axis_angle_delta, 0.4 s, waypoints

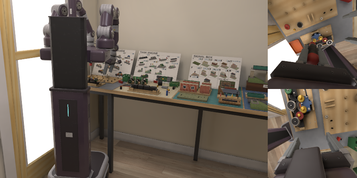R 368 -145 113, 8 29 -95, 96 -30 0, 94. L 420 17 202, -1 0 -100, -75 -66 1, 30. Base. Camera -1618 -545 507, 96 8 -26, 9 -100 3

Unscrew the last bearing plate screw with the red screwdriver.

right position: -0.1 0.0 0.0
left position: 0.1 0.1 0.2; rotation: -0.01 0.01 -1.00 51.6; gripper: 2.1
base: 0.0 0.0 0.0
